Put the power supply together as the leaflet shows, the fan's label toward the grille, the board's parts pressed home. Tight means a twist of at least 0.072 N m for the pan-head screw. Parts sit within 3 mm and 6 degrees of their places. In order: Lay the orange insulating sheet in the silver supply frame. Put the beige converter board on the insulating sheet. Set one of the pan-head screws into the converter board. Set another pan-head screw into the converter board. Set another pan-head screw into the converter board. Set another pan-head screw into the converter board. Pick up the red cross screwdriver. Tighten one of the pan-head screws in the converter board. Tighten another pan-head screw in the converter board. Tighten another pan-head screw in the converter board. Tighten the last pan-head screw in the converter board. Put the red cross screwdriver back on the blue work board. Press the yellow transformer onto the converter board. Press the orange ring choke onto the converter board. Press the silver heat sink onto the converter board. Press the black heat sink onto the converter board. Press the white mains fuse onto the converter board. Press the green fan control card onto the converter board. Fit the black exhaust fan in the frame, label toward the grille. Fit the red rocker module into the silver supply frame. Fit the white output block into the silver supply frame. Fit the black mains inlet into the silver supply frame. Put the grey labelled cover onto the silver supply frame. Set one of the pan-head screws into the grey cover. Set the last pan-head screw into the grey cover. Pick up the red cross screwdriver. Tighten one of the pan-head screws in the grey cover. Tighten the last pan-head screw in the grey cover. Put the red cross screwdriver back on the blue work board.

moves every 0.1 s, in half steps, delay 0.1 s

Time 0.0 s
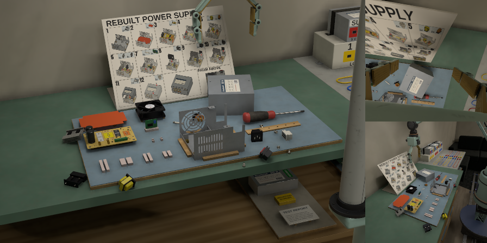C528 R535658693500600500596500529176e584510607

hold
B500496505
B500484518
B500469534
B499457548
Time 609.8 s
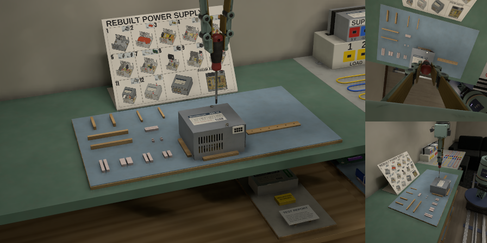C528 R523629604499600500587501549030e635519575

R503500489499440498500
R504500486500440500500
R504500486500438500500
R505500488500438500500
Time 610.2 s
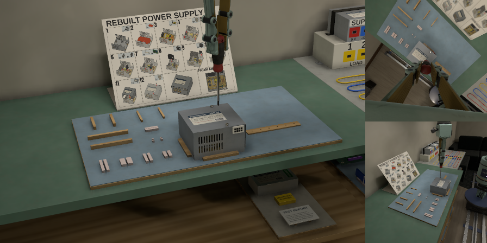C528 R524629602499600500556500583030e636518574

R503500489499440498500
R503500489499442498500
R503502489499440498500
R503500489500440500500
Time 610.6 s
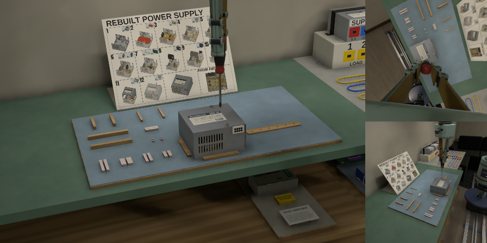C528 R525630599501600499513501599030e636518573

R503500489500440500500
R505500488500438500500
R505502488499440498500
R504500486499440498500
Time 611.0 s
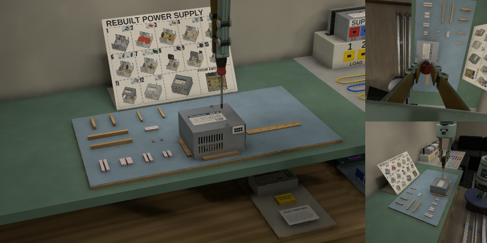C528 R525630597501600500466501594030e637517572

R504502486499440498500
R504502486500440500500
R504500486500440500500
R504498486500440500500
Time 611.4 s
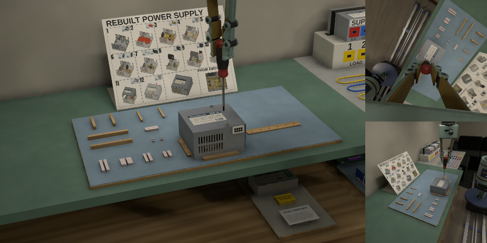C528 R526630594501600500428501569030e637517570

R505500488500440500500
R505502488499440498500
R504500486499440498500
R504500486499440498500
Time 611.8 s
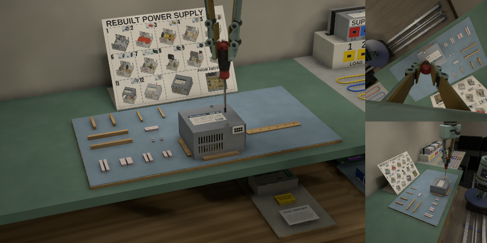C528 R527631591502600500404502529030e638516568

R505500485500440500500
R504500486500438500500
R503500485500438500500
R505502485499440498500
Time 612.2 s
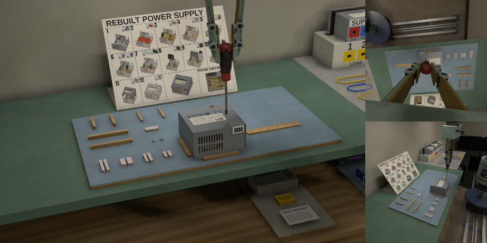C528 R528631588502600501402502482030e639514566

R505502485499440498500
R505500485500440500500
R505500484498440501500
R505500484498444501500
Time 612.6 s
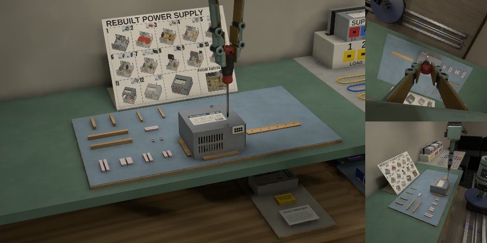C528 R529631584501600502420502440030e640513564

R505500484499448498500
R504498486499460498500
R502498492500476500500
R501500497500488500500
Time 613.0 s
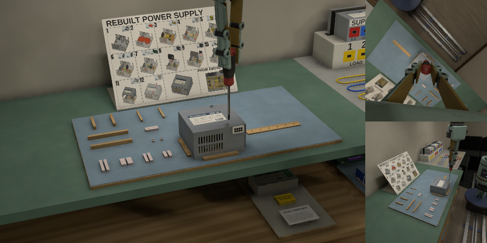C528 R530631581501600502442502418030e641512563

hold
hold
hold
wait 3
R498506504500498500500
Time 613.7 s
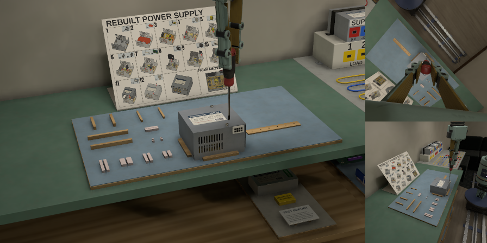C528 R530631581501600502444502417030e641512563

R492510507
R492512507
R497510502498500501500
R502512499
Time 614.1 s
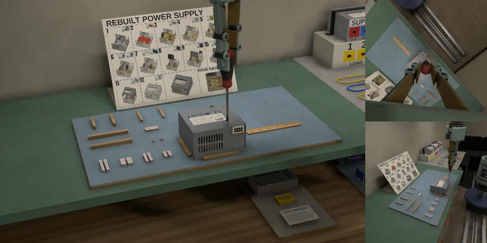C528 R529633582501600501444502417030e639514564

R502512499500506500500
R498508501500534500500
R497506499500566500500
R497506499500580500500
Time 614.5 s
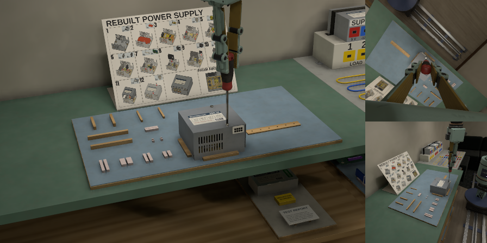C528 R529634582501600501425501434030e639514564

R497506499500582500500
R498506501500582500500
R498506501500582500500
R498506501500582500500
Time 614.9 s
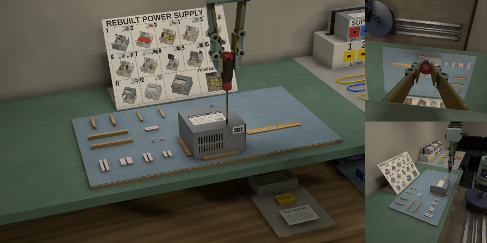C528 R528634582501600500400501490030e639514564

R497506502500582500500
R498506501500582500500
R498506501500584500500
R498506501500584500500
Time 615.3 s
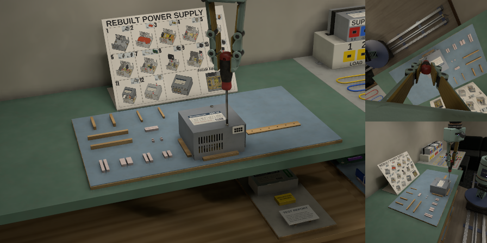C528 R528634583501600500414501551030e638515565

R499506503498582501500
R499504503499582503500
R499504503501582502500
R498504501500582500500
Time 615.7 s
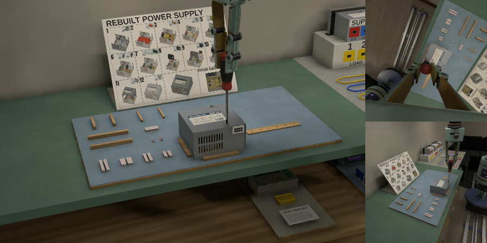C528 R528635583500600499460501592030e639514565

R499504503498582501500
R502504503499580503500
R501504502501580502500
R499504503500580500500
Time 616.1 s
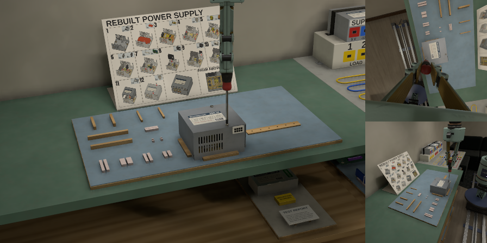C528 R528635584500600499520501598030e639514565

R499504503500578500500
R502504503499578503500
R503504501501580502500
R501504502501580502500
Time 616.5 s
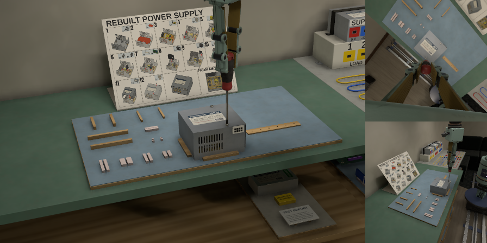C528 R529635584499600500572501569030e640513565

R500504500500578500500
R501504502501578502500
R501504502501580502500
R501504502501580502500
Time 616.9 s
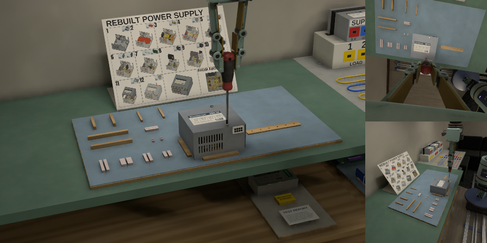C528 R529635584499600500599501516030e640513565

R500504500501578502500
R502504499501578502500
R502504499501580502500
R500504500501580502500
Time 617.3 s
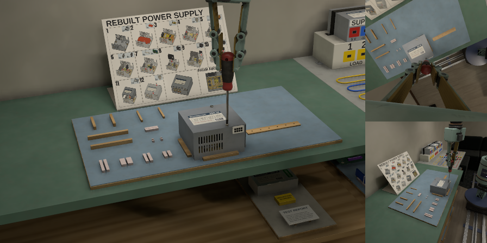C528 R529635584499600501590501457030e641513565

R500504500500578500500
R499504498502578499500
R501504497503580501500
R502500499503562501500
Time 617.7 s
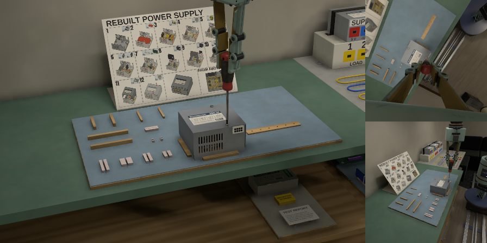C528 R529635583500600501550501413030e640513564

R501492502500528500500
R499488503500488500500
R499490503502450499500
R500496500503428501500
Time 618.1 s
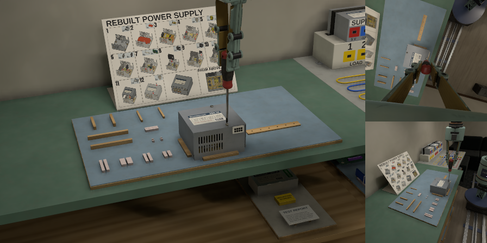C528 R529633583500600501555501416030e641512564

R499500503500422500500
R499498503500422500500
R498500504500422500500
R498500501500424500500
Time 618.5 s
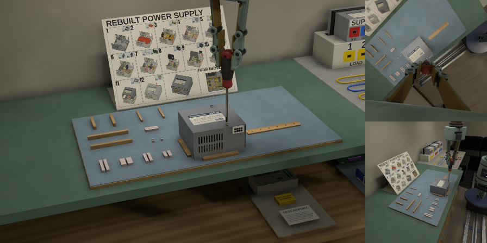C528 R529633584499600501592502462030e641512564

R498500501500422500500
R498500501499422498500
R498498501500422500500
R498500501500422500500
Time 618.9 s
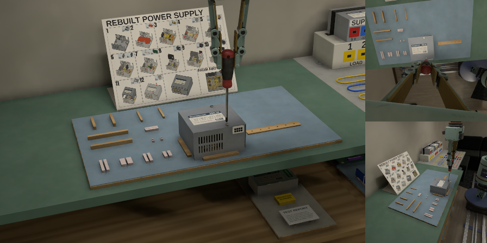C528 R529633584499600500598501521030e641512565

R498498501500422500500
R497500499500422500500
R497500499500422500500
R497500499500422500500
